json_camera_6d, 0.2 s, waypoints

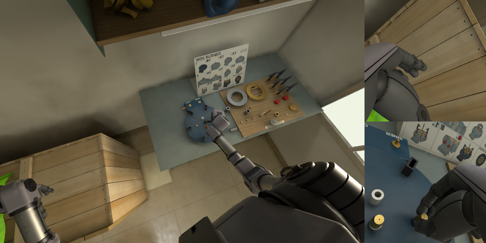R 218 -18 950, 0 37 93, 19 -91 36, 4, tips 14 38 125, 22 59 125, 5 56 125, -12 43 56, -28 40 50. L -577 346 564, 10 83 55, 56 41 -72, 96, tips 15 12 123, 26 -105 124, 5 -106 125, -16 -106 122, -40 -102 103. Base. Camera 943, 0 -36 -93
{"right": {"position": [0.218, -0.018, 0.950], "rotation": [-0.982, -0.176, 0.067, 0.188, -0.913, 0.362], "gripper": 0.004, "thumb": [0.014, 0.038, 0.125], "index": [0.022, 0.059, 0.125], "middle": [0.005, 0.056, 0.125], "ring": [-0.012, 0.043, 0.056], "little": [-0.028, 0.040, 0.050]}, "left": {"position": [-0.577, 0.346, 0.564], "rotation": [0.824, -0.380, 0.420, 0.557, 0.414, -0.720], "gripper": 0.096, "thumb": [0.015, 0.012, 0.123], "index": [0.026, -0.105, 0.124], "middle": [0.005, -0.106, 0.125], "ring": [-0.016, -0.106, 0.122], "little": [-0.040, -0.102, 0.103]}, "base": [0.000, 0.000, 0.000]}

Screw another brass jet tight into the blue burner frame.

{"right": {"position": [0.216, -0.018, 0.952], "rotation": [-0.800, -0.557, 0.223, 0.600, -0.744, 0.293], "gripper": 0.000, "thumb": [0.016, 0.051, 0.120], "index": [0.021, 0.052, 0.122], "middle": [0.005, 0.051, 0.123], "ring": [-0.012, 0.043, 0.056], "little": [-0.027, 0.039, 0.051]}, "left": {"position": [-0.578, 0.346, 0.564], "rotation": [0.824, -0.380, 0.419, 0.557, 0.413, -0.720], "gripper": 0.096, "thumb": [0.015, 0.012, 0.123], "index": [0.026, -0.105, 0.124], "middle": [0.005, -0.106, 0.125], "ring": [-0.016, -0.106, 0.122], "little": [-0.040, -0.102, 0.103]}, "base": [0.000, 0.000, 0.000]}
